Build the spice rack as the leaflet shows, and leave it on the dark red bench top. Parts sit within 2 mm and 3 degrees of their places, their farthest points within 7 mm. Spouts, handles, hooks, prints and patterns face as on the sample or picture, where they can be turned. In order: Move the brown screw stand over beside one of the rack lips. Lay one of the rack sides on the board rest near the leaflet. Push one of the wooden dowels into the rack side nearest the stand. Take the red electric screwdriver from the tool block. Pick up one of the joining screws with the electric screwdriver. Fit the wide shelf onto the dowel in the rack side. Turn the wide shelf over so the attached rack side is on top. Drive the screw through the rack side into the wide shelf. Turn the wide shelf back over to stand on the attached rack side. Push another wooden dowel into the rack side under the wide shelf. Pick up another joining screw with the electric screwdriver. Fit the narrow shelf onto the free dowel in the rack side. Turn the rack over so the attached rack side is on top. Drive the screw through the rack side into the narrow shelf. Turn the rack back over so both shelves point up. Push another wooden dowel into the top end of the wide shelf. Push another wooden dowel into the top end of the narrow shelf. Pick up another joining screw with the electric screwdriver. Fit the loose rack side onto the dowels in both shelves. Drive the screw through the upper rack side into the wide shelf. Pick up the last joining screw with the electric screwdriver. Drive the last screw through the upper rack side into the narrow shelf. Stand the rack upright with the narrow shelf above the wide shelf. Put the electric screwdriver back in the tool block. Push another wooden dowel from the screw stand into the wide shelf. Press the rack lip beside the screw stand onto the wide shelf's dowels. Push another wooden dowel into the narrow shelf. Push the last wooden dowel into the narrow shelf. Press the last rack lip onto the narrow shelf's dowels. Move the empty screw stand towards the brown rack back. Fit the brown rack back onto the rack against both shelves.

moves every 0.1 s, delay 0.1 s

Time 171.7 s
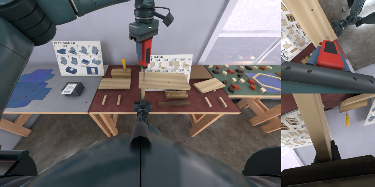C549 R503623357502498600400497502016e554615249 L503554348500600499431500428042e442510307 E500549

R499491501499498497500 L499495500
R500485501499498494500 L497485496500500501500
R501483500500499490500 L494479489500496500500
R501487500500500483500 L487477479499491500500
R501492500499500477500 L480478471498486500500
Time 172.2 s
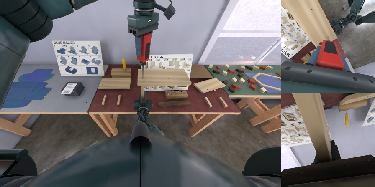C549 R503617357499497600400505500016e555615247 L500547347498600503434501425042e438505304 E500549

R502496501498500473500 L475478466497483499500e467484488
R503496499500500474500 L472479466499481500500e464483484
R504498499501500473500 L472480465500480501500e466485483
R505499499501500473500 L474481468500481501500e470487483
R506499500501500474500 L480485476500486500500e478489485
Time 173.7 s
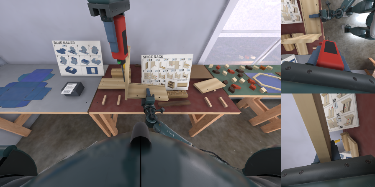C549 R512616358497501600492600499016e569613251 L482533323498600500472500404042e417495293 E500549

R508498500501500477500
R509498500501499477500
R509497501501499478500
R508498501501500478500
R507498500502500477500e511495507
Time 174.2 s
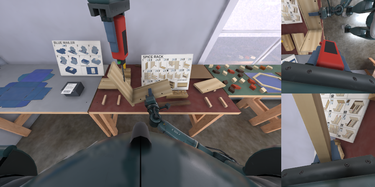C549 R517616358497502600545589499016e576611254 L482533323498600501472500404042e417495293 E500549

R507497500501500477500e512494507
R507495500501499478500
R507493500501499478500
R506491500502500478500
R505489500502500478500
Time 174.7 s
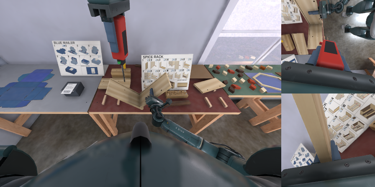C549 R520615358497503600579561500016e581608257 L482533323498600501472500404042e417495293 E500549

R504491500501499478500
R505494500501499477500
R503499500501500478500
R502505500502500479500
R501509500501500483500
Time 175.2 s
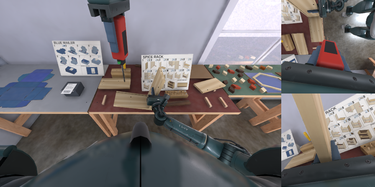C549 R523612359498504600599517501016e586605260 L482533323498600501472500404042e416495293 E500549

R501512499501500490500
R501511499501499497500
R500510499500499500500
R500508499
R500506499
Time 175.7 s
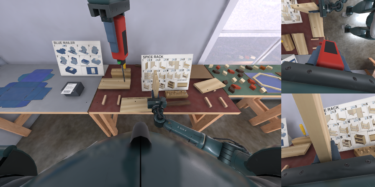C549 R523618359498503600600499502016e585605261 L482533323498600501472500404042e417495293 E500549

R500505500
hold
hold
R500503500
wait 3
L500499501
hold
hold
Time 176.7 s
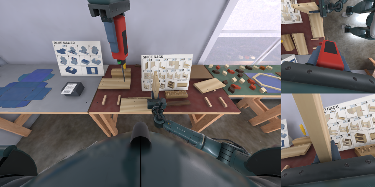C549 R523620359498501600600501502016e585605261 L482533324498600501472500404042e417495293 E500549

hold
R500500500500500500500
hold
hold
L500499500
R500499500
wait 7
R500500500500500500520
hold
hold
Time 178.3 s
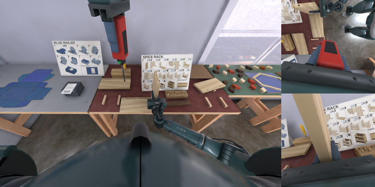C549 R523619359498501600600501502026e585605261 L482533324498600501472500404042e417495293 E500549

hold
R500501499
R500502493499500498500
R500503485498501498500
R501502473
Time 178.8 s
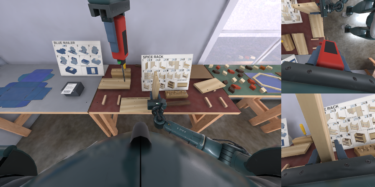C549 R523620356498503600600499502036e586606259 L482533324498600501472500404042e417495293 E500549

R501499464500500500500
R505499462
R510501464500500500483
R523504472
R536506482
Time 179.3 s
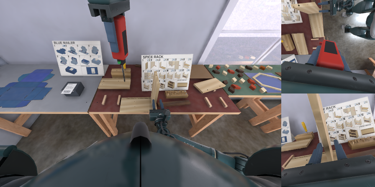C549 R529621337498504600600499502025e595605247 L482533324498600501472500404042e417495293 E500549

R545508491500500500500
R546510498498500500500
R541511512492501500500e527477503
R536511527486501500500
R530511539481501499500
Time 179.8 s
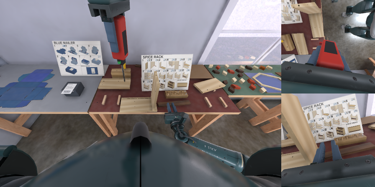C549 R549626339499511599600499501019e608596244 L482533324498600501472500404042e417495293 E500549

R526512543478501500500
R525510544477502500500
R525510544477502500500
R525511544477501500500
R524512542477501500500
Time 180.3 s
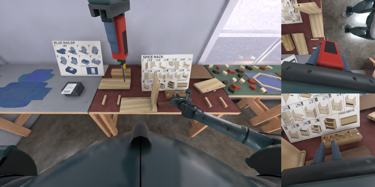C549 R565632365501553585600499500019e613583264 L482533324498600501472500404042e417495293 E500549

R520513535480501501500
R515514527485501501500
R509515515491500500500
R504515505496500500500
R501510500
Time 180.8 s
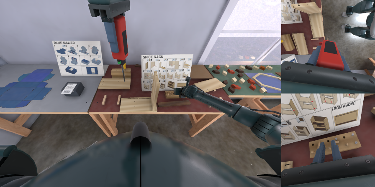C549 R572639377501571571600499499019e608578276 L482533324498600501472500404042e417495293 E500549

R499505499
hold
hold
hold
R500502500
R500504500500500501500
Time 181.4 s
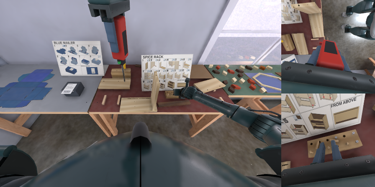C549 R572641377501571571600499499019e607579276 L482533324498600501472500404042e417495293 E500549

R499506500
R499508500501500501500
R499509500
R499508500
R499506500
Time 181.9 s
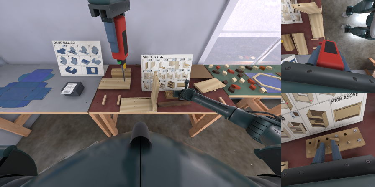C549 R572645377500570571600501499019e606581276 L482533324498600501472500404042e417495293 E500549

R500505500
hold
hold
R500500500500500500481
hold
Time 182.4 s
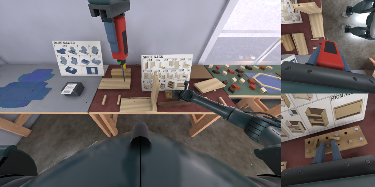C549 R571646377500570571600501499018e605581276 L482533324498600501472500404042e417495293 E500549

hold
hold
hold
hold
R500495500
R500490499
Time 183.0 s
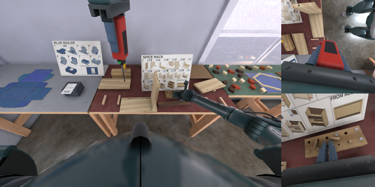C549 R571646377500570571600501499006e605581276 L482533324498600501472500404042e417495293 E500549

R500485499
R499481497
R495483489500499500500
R490488478
R483495466500498500500
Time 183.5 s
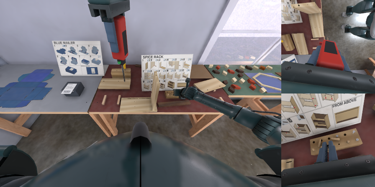C549 R570638374500570571600501500006e609578275 L482533324498600501472500404042e417495293 E500549

R479500458500497500500
R478502454500497500500
R477502452499497500500
R476502453499497500500
R474502456500497500500
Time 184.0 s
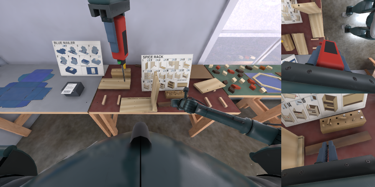C549 R557638348496571571600500505006e616579263 L482533324498600501472500404042e417495293 E500549

R469501463500497500500
R462501470500497500500
R455500478500497501500
R451499484500497500500
R449498486500496500500
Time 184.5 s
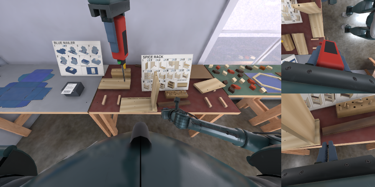C549 R539638334492570571599501510006e611586262 L482533324498600501472500404042e417495293 E500549

R449498488500496500500
R452499497500497500500
R454500509500497500500
R457501522500496500500
R460502530500496500500
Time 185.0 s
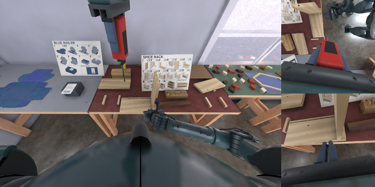C549 R512638333488570570599500516006e593597270 L482533324498600501472500404042e417495293 E500549

R462502534500497501500
R461502536500497501500
R461502536500497500500
R462502534500496500500
R467504530
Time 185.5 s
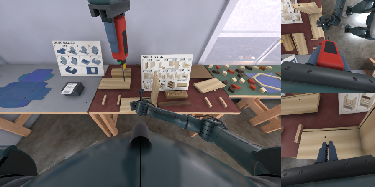C549 R491639352484571569597500522006e571597283 L482533324498600501472500404042e417495293 E500549

R474507524500498501500
R485509515
R494510506500499500500
R499507501
hold
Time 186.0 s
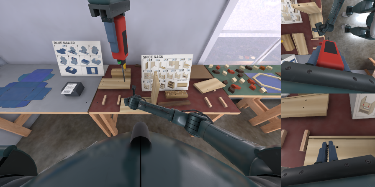C549 R481643360482571568597501525006e557594288 L482533324498600501472500404042e417495293 E500549

R501501500
hold
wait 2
R503500501501500500500
R505501502
R508501502502500501500
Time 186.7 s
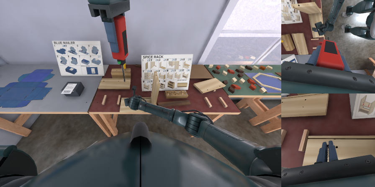C549 R483644361482570569597500525006e558594287 L482533324498600501472500404042e417495293 E500549

R511501502503500501500
R511502503503500501500
R509504503502500501500
R505505501502500500500
R502505500
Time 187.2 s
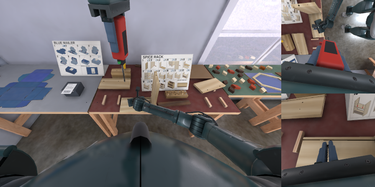C549 R487645362481567572597501525006e563595286 L482533324498600501472500404042e417495293 E500549

R500505500
R500505500
R500505500
R500505500
R500504500
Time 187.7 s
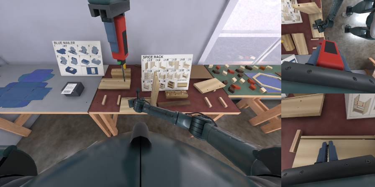C549 R487647362481566572597500525006e562596286 L482533324498600501472500404042e417495293 E500549

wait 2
R500505500
R500507500
R500509500
R500512500
R500513500
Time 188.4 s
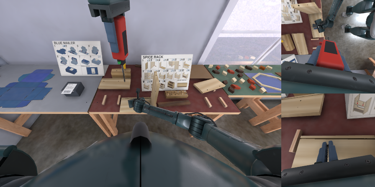C549 R487648363481566573597500525006e561596286 L482533324498600501472500404042e417495294 E500549

R500514499
hold
R500513499
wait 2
R500510500
R500506499499500500500
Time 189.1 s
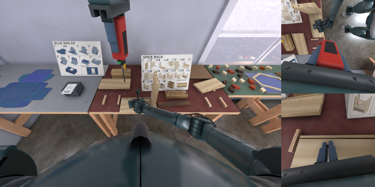C549 R487649363481565573597500525006e561597285 L482533324498600501472500404042e416495294 E500549

R500503499
R500500499500500500514
R500499500 L500499500
hold
hold
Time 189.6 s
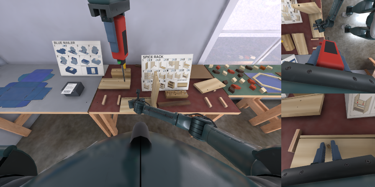C549 R488648362481565574597500525020e562597285 L482533324498600501472500404042e417495293 E500549

R499499500
R500495499
R501491498
R505487493500502504500
R510485485501504508500
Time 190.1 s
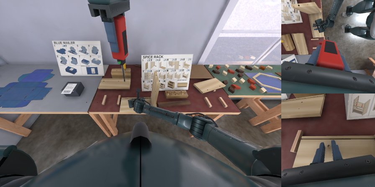C549 R488646361481565574597501525020e563596285 L482533324498600501472500404042e417495293 E500549

R518488473503507513500
R523491464504509517500
R526493459504509519500
R527492459504510520500e535516450
R528493459504510520500
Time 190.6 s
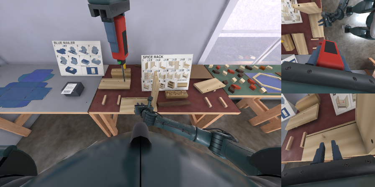C549 R500639342474553581595531510020e583604266 L482533324498600500472500404042e417495293 E500549

R530493462504510521500
R535493474503509522500
R540493487503508522500
R544493500503507522500
R548493508503506522500
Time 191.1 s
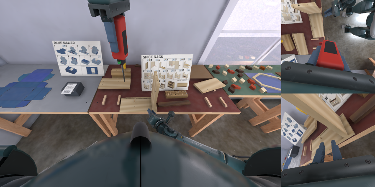C549 R520635331469536588576565499020e600602243 L482533324498600501472500404042e417495293 E500549

R550492512503506523500
R549492513503506523500
R545493512503505521500
R541493511502505520500
R532491511502504517500e456523459
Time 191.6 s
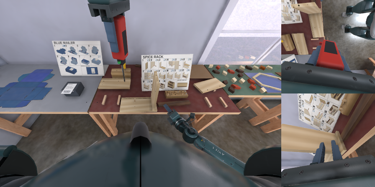C549 R543631337466520592547588498020e605599229 L482533324498600501472500404042e417495293 E500549

R525495507502503511500e430532459
R523501502500503507500e438524472
R520501502500503507500e464511489
R518497505501503507500e481506499
R517496505501502507500e487505502
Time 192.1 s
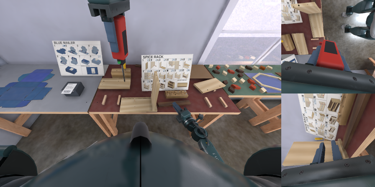C549 R556630339468512594529596497020e580610214 L482533324498600501472500404042e417495293 E500549

R523495506502503510500e488505504
R535494509502504516500e488505509
R540494510502505518500e492504512
R533495508502504514500
R520496505502502509500
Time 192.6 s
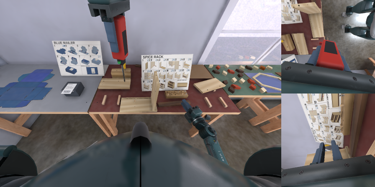C549 R573627343473502596504600499020e574612217 L482533324498600501472500404042e417495293 E500549

R509498502
hold
hold
hold
B502499499
B508495495
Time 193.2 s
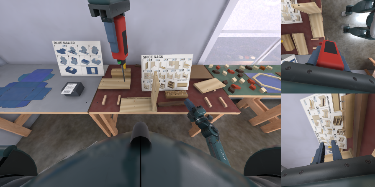C549 R576627344474499596499600501020e574613219 L482533324498600501472500404042e417495293 E500549

B518489489
B529483482
R501502502 L502500503499500501500 B538477476
B545472472
B550469469
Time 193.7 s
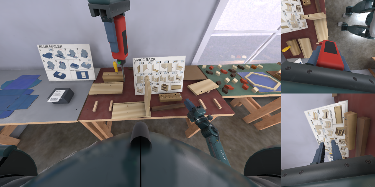C549 R576627344474499596499600501020e574613219 L482533324498600500472500404042e417495293 E500549

B553467467
B556465465
B555466466
B552468467
B547470470
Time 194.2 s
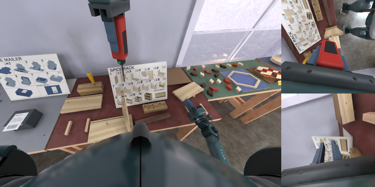C549 R576627344473499596499600500020e574612219 L482533324498600500472499404042e417495293 E500549

B542474473
B534479478
B525484484
B516490490
hold
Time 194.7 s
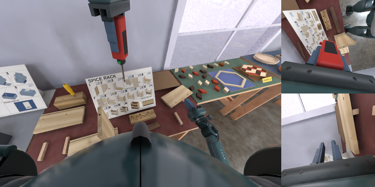C549 R576627344473499596499600500020e574612219 L482533324497600500472499404042e417495293 E500549

hold
hold
L500499499
hold
hold
